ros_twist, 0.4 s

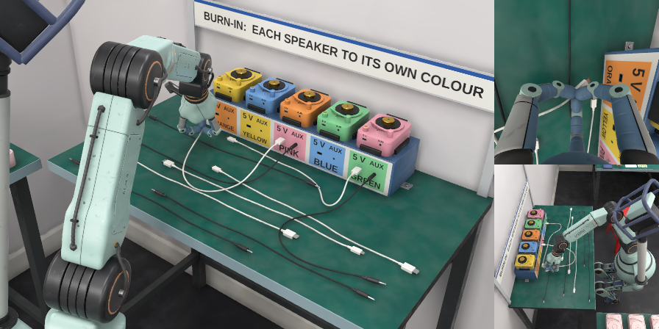R 552 219 38, 37 23 -90, 83 -52 21, 1, tips 0 -9 132, 6 3 130, -8 5 132. Base. Camera -481 -704 828, 67 50 -54, 60 -80 1

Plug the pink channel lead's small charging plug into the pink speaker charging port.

twist: {linear: {x: -0.015, y: -0.010, z: 0.034}, angular: {x: 0.00, y: 0.00, z: 0.00}}
gripper: {position: 0.000}
thumb: {thumb_x: 0.000, thumb_y: 0.000, thumb_z: 0.000}
index: {index_x: 0.000, index_y: 0.000, index_z: 0.000}
middle: {middle_x: 0.000, middle_y: 0.000, middle_z: 0.000}
cmd_vel: {linear: {x: 0.000, y: 0.000}, angular: {z: 0.000}}
